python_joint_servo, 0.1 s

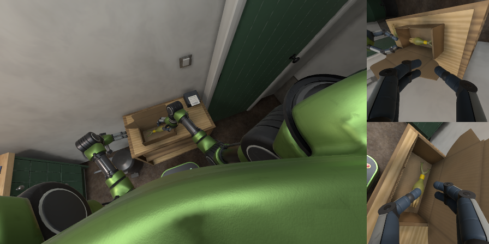R joints -19 1 90 17 -100 -21, 459 15 171, 29 60 -75, 73 37 57, 25, tips 0 -22 145, 12 20 146, -12 20 146. L joints 23 -10 110 5 -82 -111, 448 263 230, 27 -62 -74, 18 79 -59, 26, tips 0 22 145, 12 -21 146, -12 -21 146. Torso joints 845. Base. Camera 88 -19 1027, 38 -13 -92, -33 -95 0
right.servo_j([-0.337, 0.019, 1.566, 0.298, -1.747, -0.361])
right.gripper.move(0.025)
right.move_thumb(0.000, -0.022, 0.145)
right.move_index(0.012, 0.020, 0.146)
right.move_middle(-0.012, 0.020, 0.146)
left.servo_j([0.398, -0.166, 1.923, 0.094, -1.438, -1.935])
left.gripper.move(0.026)
left.move_thumb(0.000, 0.022, 0.145)
left.move_index(0.012, -0.021, 0.146)
left.move_middle(-0.012, -0.021, 0.146)
torso.move(0.845)
base.move(0.000, 0.000, 0.000)

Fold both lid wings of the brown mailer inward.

right.servo_j([-0.301, -0.013, 1.680, 0.126, -1.750, -0.748])
right.move_thumb(0.000, -0.022, 0.146)
right.move_index(0.012, 0.021, 0.147)
right.move_middle(-0.012, 0.021, 0.147)
left.servo_j([0.357, -0.119, 1.902, 0.111, -1.376, -2.129])
